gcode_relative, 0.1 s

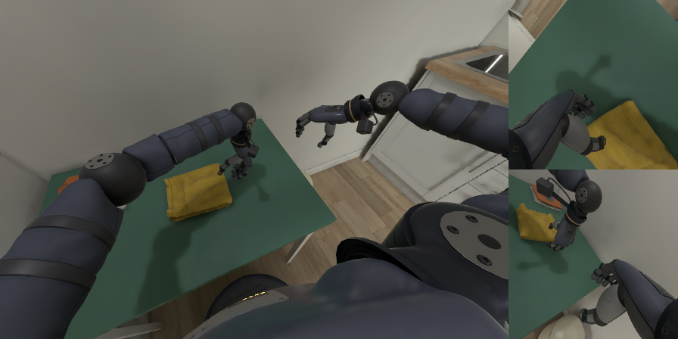R 446 -368 164, 14 10 -98, 80 58 17, 60, tips 15 9 124, 21 84 125, 4 84 125, -13 84 122, -27 87 109. L 491 -93 60, 5 71 -70, 4 70 72, 50, tips 15 -14 124, 21 -79 125, 4 -80 125, -13 -80 122, -27 -82 109. Base. Head -23 52. Camera 119 -30 560, 56 -24 -79, -40 -92 0

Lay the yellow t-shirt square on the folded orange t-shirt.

T2 G91 G1 X-0.1 Y0.5 Z-2.5 A0.3 B0.1 C0.0 S50.6
